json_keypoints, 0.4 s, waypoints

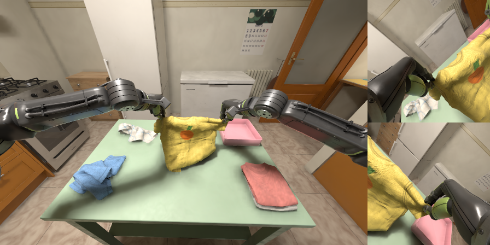R 571 -165 996, 30 10 -95, 89 32 31, 0, tips 15 36 124, 21 50 126, 6 50 126, -13 47 122, -28 49 109. L 547 108 1026, 29 -7 -95, -93 24 -30, 0, tips 15 -39 124, 22 -52 126, 2 -47 123, -13 -47 122, -28 -49 109. Base. Camera 110 2 1307, 81 2 -58, 2 -100 0
{"right": {"points": [535.0, -176.6, 1109.6, 562.0, -168.4, 992.5, 579.9, -162.0, 998.8], "thumb": [15.1, 36.5, 124.3], "index": [21.2, 50.4, 125.7], "middle": [5.6, 49.6, 125.6], "ring": [-13.0, 47.3, 121.7], "little": [-27.7, 48.9, 109.4]}, "left": {"points": [512.7, 117.0, 1140.1, 538.1, 110.7, 1022.6, 556.6, 106.0, 1028.5], "thumb": [14.6, -39.4, 123.7], "index": [22.1, -51.5, 126.1], "middle": [2.5, -47.1, 123.2], "ring": [-12.7, -46.9, 121.8], "little": [-27.9, -49.2, 109.1]}, "base": [0.0, 0.0, 0.000]}

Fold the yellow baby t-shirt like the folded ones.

{"right": {"points": [544.8, -181.1, 1163.8, 584.6, -169.7, 1050.7, 601.7, -163.8, 1059.1], "thumb": [20.6, 77.3, 101.0], "index": [18.2, 25.5, 112.0], "middle": [4.9, 37.2, 118.4], "ring": [-12.9, 47.7, 121.6], "little": [-27.6, 48.9, 109.4]}, "left": {"points": [527.3, 122.8, 1204.7, 566.5, 113.8, 1091.1, 584.3, 109.8, 1099.4], "thumb": [20.6, -78.5, 101.7], "index": [18.6, -26.5, 113.3], "middle": [4.7, -39.6, 118.7], "little": [-27.8, -49.2, 109.1]}}
